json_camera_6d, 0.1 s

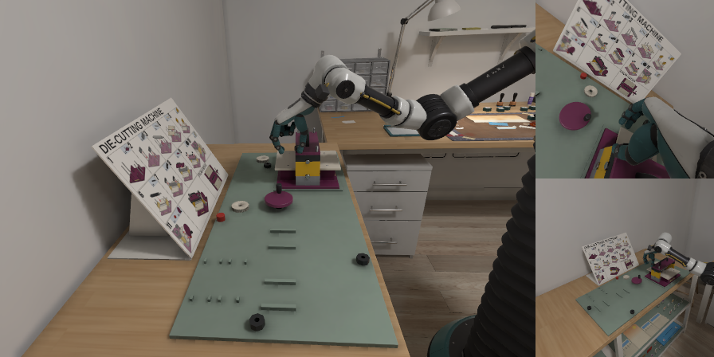R 61 -84 881, 5 90 44, -99 -3 17, 35, tips 16 20 125, 24 69 125, 6 70 125, -10 40 66, -21 39 60. Base. Camera 455, -4 -90 -44
{"arm": {"position": [0.061, -0.084, 0.881], "rotation": [-0.163, 0.438, -0.884, -0.985, -0.028, 0.167], "gripper": 0.035, "thumb": [0.016, 0.020, 0.125], "index": [0.024, 0.069, 0.125], "middle": [0.006, 0.070, 0.125], "ring": [-0.010, 0.040, 0.066], "little": [-0.021, 0.039, 0.060]}, "base": [0.000, 0.000, 0.000]}

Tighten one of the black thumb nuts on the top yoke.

{"arm": {"position": [0.062, -0.082, 0.878], "rotation": [-0.163, 0.438, -0.884, -0.986, -0.031, 0.166], "gripper": 0.028, "thumb": [0.015, 0.026, 0.124], "index": [0.024, 0.069, 0.125], "middle": [0.006, 0.070, 0.125], "ring": [-0.010, 0.040, 0.066], "little": [-0.021, 0.039, 0.059]}, "base": [0.000, 0.000, 0.000]}
